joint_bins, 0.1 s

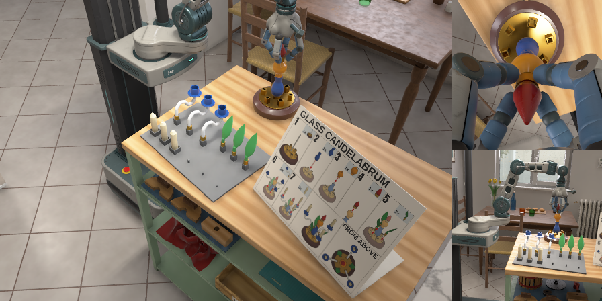R joints -36 31 13 86 -1 81 167, 576 132 217, 0 0 -100, -94 -33 0, 28, tips 0 -24 156, 23 0 156, 0 22 156, -23 0 156. Torso joints 587. Base. Camera 1266 -898 1042, -47 51 -72, 74 67 0

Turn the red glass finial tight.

131 124 127 129 128 128 104 55 128 127 128 128 128 128 128 129 128 128 128 128 128 128 128 128
